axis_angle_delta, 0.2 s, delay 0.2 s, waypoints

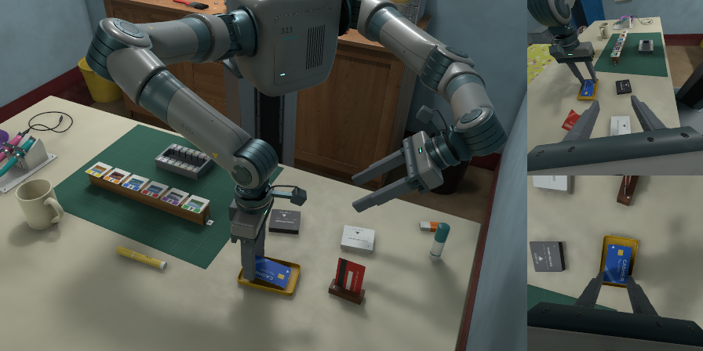R 620 -427 31, -1 -1 -100, 70 -72 0, 53. L 648 -190 147, -46 -61 -64, -80 60 0, 74. Camera 1205 -728 787, -68 38 -62, 49 87 0

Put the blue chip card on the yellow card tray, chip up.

right position: 0.0 0.1 -0.5; rotation: -0.42 -0.69 -0.59 0.6; gripper: 4.8
left position: -0.1 0.0 0.0; rotation: 0.82 -0.16 -0.54 0.3
